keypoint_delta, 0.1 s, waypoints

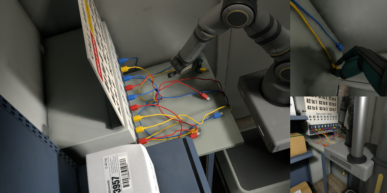R 62 1029 757, 37 93 -6, 15 0 99, 2, tips 13 29 104, 13 50 105, 6 37 58. Base. Camera 1883, -14 84 53, 99 17 0

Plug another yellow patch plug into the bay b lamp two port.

R500480500501500504499500496t501512496i502488495m500500497 B500500500
